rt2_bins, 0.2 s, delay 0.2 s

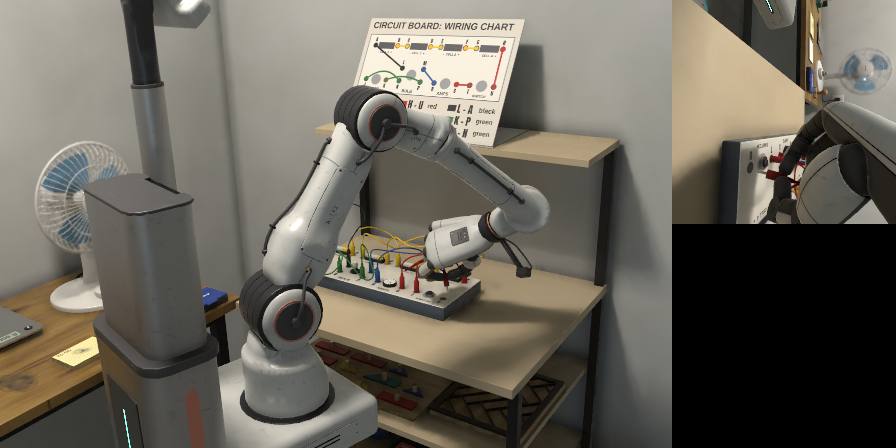R 563 102 835, 39 55 -74, -83 56 -1, 0, tips 25 52 155, 27 78 157, 10 63 90, -14 61 80, -31 59 73. Camera -537 -967 1519, 56 75 -34, 79 -61 -5

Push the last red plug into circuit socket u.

0 128 128 128 128 128 128 255 128 128 128 128 128 128 128 128 128 128 128 128 128 128 128
